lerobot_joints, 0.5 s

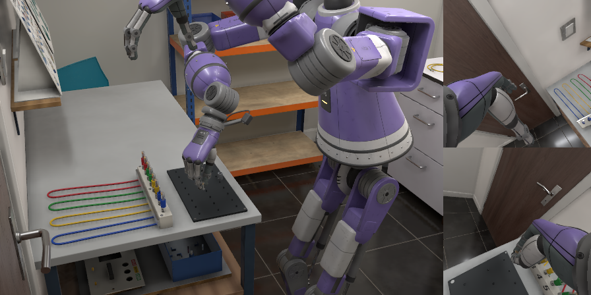R joints 88 26 -103 112 35 -60 70, 413 49 89, 0 1 -100, 84 55 0, 0, tips 15 38 124, 16 57 125, 7 44 66, -10 41 58. L joints 110 37 -48 85 63 -108 35, 536 209 497, 0 0 -100, -100 0 0, 96, tips 15 12 123, 21 -106 124, 4 -106 125, -13 -107 122. Torso joints 516. Base. Camera 765 1156 773, -31 -84 -45, -94 35 -1
{"right_j1.pos": 88.5, "right_j2.pos": 25.6, "right_j3.pos": -102.6, "right_j4.pos": 112.2, "right_j5.pos": 35.0, "right_j6.pos": -60.5, "right_j7.pos": 69.9, "right_grip.pos": 0, "right_thumb_x.pos": 14.7, "right_thumb_y.pos": 38.2, "right_thumb_z.pos": 124.0, "right_index_x.pos": 16.0, "right_index_y.pos": 56.6, "right_index_z.pos": 125.3, "right_middle_x.pos": 6.7, "right_middle_y.pos": 43.7, "right_middle_z.pos": 66.2, "right_ring_x.pos": -9.8, "right_ring_y.pos": 41.2, "right_ring_z.pos": 58.0, "left_j1.pos": 109.8, "left_j2.pos": 36.7, "left_j3.pos": -48.2, "left_j4.pos": 84.7, "left_j5.pos": 62.9, "left_j6.pos": -108.1, "left_j7.pos": 34.8, "left_grip.pos": 100, "left_thumb_x.pos": 15.1, "left_thumb_y.pos": 12.0, "left_thumb_z.pos": 123.1, "left_index_x.pos": 21.1, "left_index_y.pos": -105.7, "left_index_z.pos": 124.2, "left_middle_x.pos": 4.0, "left_middle_y.pos": -106.2, "left_middle_z.pos": 125.3, "left_ring_x.pos": -12.5, "left_ring_y.pos": -106.9, "left_ring_z.pos": 121.5, "t1.pos": 516.0, "forward.pos": 0.0, "left.pos": 0.0, "turn_left.pos": 0.0}

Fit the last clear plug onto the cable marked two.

{"right_j1.pos": 88.3, "right_j2.pos": 18.3, "right_j3.pos": -95.3, "right_j4.pos": 95.1, "right_j5.pos": 37.9, "right_j6.pos": -78.1, "right_j7.pos": 88.0, "right_grip.pos": 0, "right_thumb_x.pos": 16.1, "right_thumb_y.pos": 50.9, "right_thumb_z.pos": 119.4, "right_index_x.pos": 18.0, "right_index_y.pos": 44.6, "right_index_z.pos": 121.1, "right_middle_x.pos": 6.7, "right_middle_y.pos": 44.8, "right_middle_z.pos": 63.0, "right_ring_x.pos": -9.8, "right_ring_y.pos": 42.2, "right_ring_z.pos": 56.0, "left_j1.pos": 109.7, "left_j2.pos": 36.7, "left_j3.pos": -48.3, "left_j4.pos": 84.7, "left_j5.pos": 62.9, "left_j6.pos": -108.0, "left_j7.pos": 34.8, "left_grip.pos": 100, "left_thumb_x.pos": 15.1, "left_thumb_y.pos": 12.0, "left_thumb_z.pos": 123.1, "left_index_x.pos": 21.1, "left_index_y.pos": -105.7, "left_index_z.pos": 124.2, "left_middle_x.pos": 4.0, "left_middle_y.pos": -106.2, "left_middle_z.pos": 125.3, "left_ring_x.pos": -12.5, "left_ring_y.pos": -106.9, "left_ring_z.pos": 121.5, "t1.pos": 516.3, "forward.pos": 0.0, "left.pos": 0.0, "turn_left.pos": 0.0}
